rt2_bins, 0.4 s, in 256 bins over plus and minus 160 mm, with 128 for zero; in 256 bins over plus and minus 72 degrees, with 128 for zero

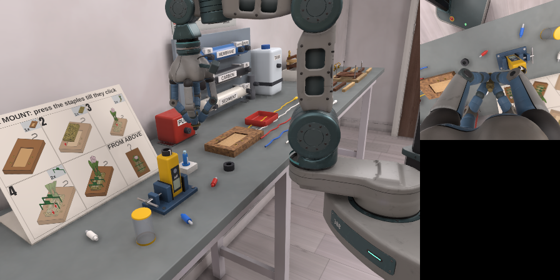R 417 -290 1065, 0 0 -100, 90 -43 0, 10, tips 0 -14 157, 15 0 157, 0 15 157, -14 0 157. Base. Camera 610 470 1307, -27 -89 -37, -95 32 -7

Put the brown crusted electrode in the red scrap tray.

0 128 128 128 128 128 128 255 128 128 128 128 128 128 128 128 128 128 128 128 128 128 102
